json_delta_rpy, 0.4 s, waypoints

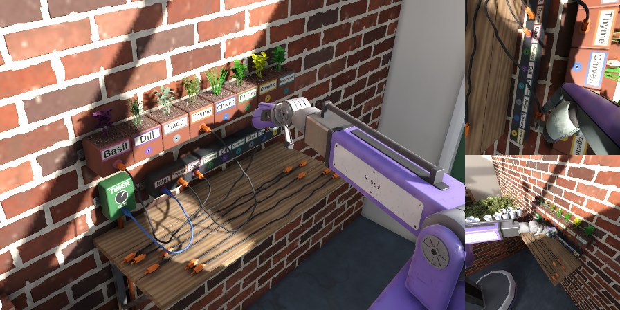R 729 -301 207, 31 -73 -61, 90 43 -5, 0, tips 16 40 121, 16 63 122, 7 33 70, -8 29 64, -17 31 57. Base. Camera -41 696 878, 58 -62 -53, -73 -68 0

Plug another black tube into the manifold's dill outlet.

{"arm": {"position": {"x": -5.3, "y": 49.7, "z": 30.0}, "rotation": {"roll": 2.7, "pitch": 0.6, "yaw": 25.8}, "grip": 0.01, "thumb": {"thumb_x": 3.0, "thumb_y": 30.1, "thumb_z": -17.0}, "index": {"index_x": 5.9, "index_y": -30.9, "index_z": -12.0}, "middle": {"middle_x": 0.1, "middle_y": -0.9, "middle_z": 0.1}, "ring": {"ring_x": -0.2, "ring_y": -0.7, "ring_z": -1.2}, "little": {"little_x": 0.4, "little_y": 0.0, "little_z": 0.6}}}
